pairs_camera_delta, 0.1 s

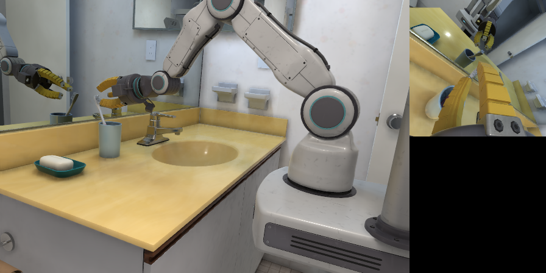R -317 -130 949, -86 7 50, 12 -94 33, 27. Camera 1022, 9 -98 -20

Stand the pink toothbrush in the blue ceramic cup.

position x=+18 y=-9 z=-11 rotation rx=-0.1 ry=+0.0 rz=+0.0 grip=+33
